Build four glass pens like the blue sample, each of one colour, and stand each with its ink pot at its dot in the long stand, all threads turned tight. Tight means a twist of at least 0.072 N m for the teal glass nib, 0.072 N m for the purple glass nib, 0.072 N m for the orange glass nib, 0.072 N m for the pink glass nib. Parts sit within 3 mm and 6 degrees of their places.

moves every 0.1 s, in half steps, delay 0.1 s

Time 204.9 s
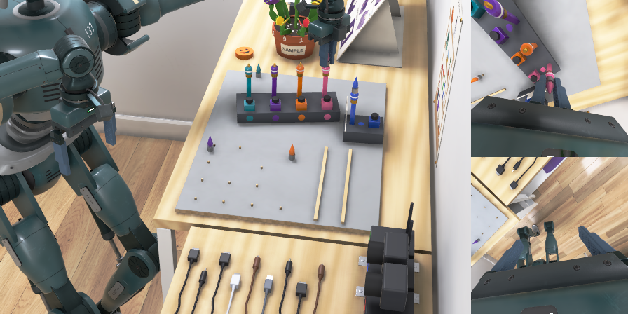C536 R431719552500600500440500420110e364674522 L561751700500600501584500555015e493706732

L500500500500612500500
L500500500500610500500
L500500500499612501500
L500500500499610501500
L500500500499612501500
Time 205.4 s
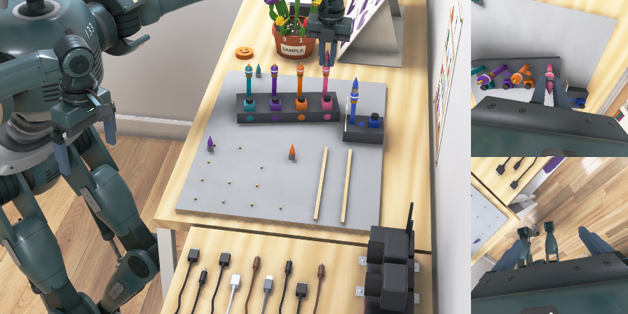C536 R431719552500600500440500420110e364674522 L561751700500600500590500457015e493706732

L500500500499612501500
L500500500500610500500
L500500500500610500500
L500500500499612501500e499496499
Re503506497 L500500500499610501500
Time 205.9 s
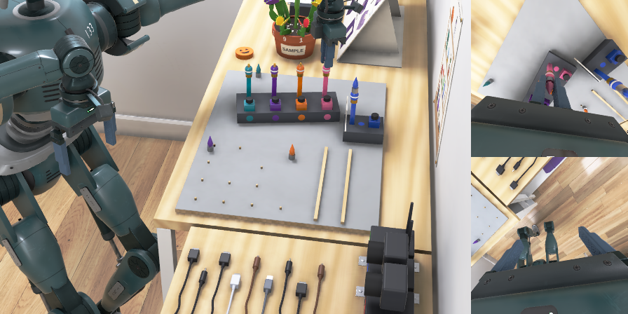C536 R431719552500600500440500420110e364674522 L561751700500600501520500402015e493707732

L500500500500610500500
L500500500500610500500
L500500500499612501500
L500500500499612501500e499496499
L500500500499610501500
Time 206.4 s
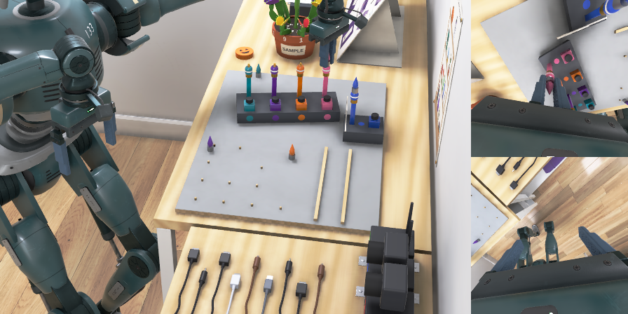C536 R431719552500600500440500420110e364675522 L561751701500600500426500432015e493706732

L500500500499610501500
L500500500499610501500
L500500500500612500500
L500500500500612500500
L500500500499612501500
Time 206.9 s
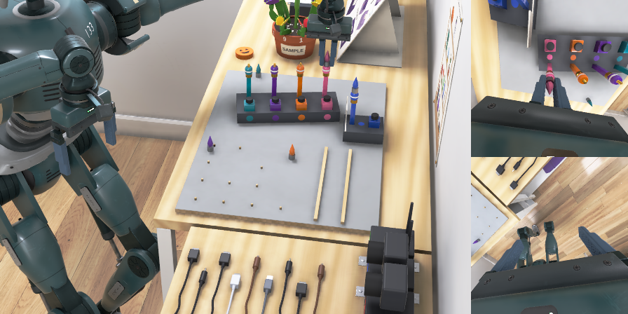C536 R431719552500600500440500420110e364674522 L561752701500600500407500537015e493706732

L500500500500610503500
Re500502500 L500500500501612501500e500492500
L500500500500610500500
L499500501499612501500
L500500500499602501510
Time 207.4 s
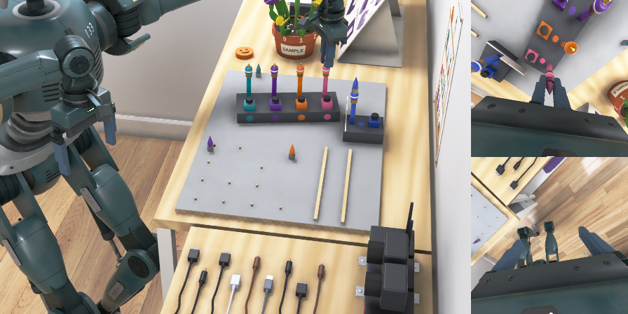C536 R431719551500600500440500420110e364675522 L561752701500600500485500599015e493706732

L500498500500564500508
L499498499501524501500
L500500500501504501500
L500500500500492500500
L500500500500454500500
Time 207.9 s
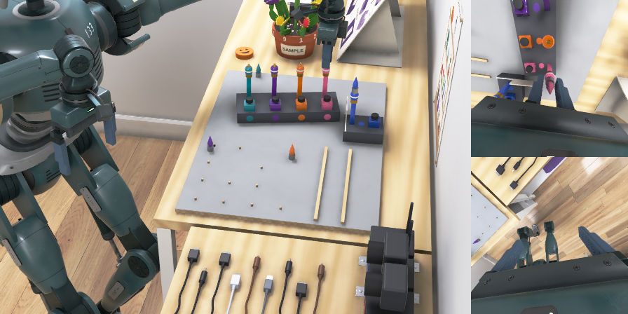C536 R431719551500600500440500420110e364675522 L561751700500600501524499597023e493706732

L500500500501414499500
L500500500501394499500
L500500500500390497500
L500502500501390499500
L500500500500390500500
